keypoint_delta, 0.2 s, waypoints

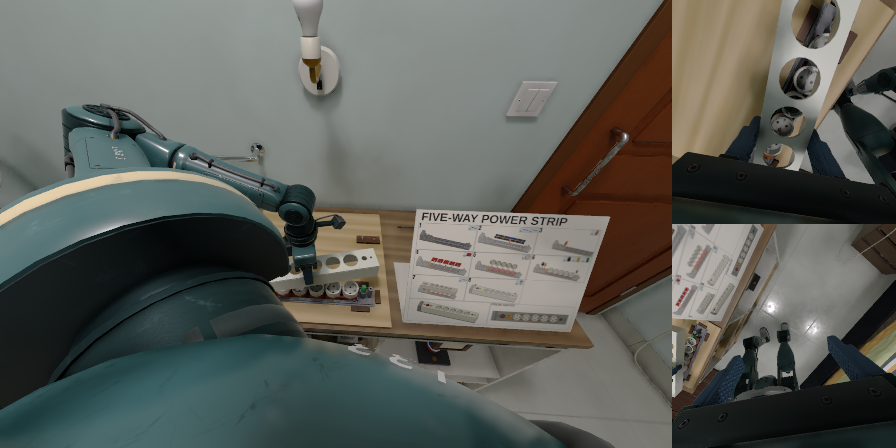R 381 163 4, 0 100 0, 68 0 -73, 110. L -71 478 325, 0 100 0, 17 0 -99, 58. Base. Head 47 45. Camera 601, 0 70 71, 100 0 0

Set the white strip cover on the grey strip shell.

R500500500 L500512492484500509516500491 B500500500
